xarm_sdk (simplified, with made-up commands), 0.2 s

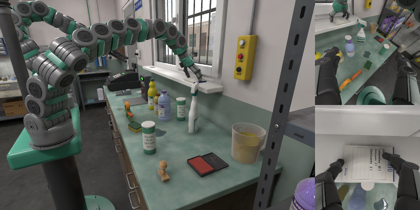R 837 -157 264, 50 -4 -87, 0 -100 4, 100, tips 0 -65 145, 12 42 147, -12 63 145. L 416 8 397, 51 -71 -49, -75 -65 16, 126, tips 0 75 145, 12 -74 147, -12 -74 147. Camera 201 -1011 464, 38 86 -34, 91 -42 -4
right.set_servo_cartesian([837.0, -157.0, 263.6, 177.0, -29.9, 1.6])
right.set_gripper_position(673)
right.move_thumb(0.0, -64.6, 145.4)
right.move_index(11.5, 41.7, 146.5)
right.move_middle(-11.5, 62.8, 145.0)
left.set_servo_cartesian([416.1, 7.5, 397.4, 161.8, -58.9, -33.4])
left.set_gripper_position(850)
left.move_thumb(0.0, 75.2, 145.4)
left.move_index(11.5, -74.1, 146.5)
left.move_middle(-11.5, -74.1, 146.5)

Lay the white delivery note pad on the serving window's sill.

right.set_servo_cartesian([838.6, -156.5, 257.8, 177.5, -30.0, 1.5])
right.set_gripper_position(572)
right.move_thumb(0.0, -55.1, 147.2)
right.move_index(11.5, 42.2, 146.6)
right.move_middle(-11.5, 46.5, 147.3)
left.set_servo_cartesian([416.1, 7.6, 397.3, 161.8, -58.9, -33.4])
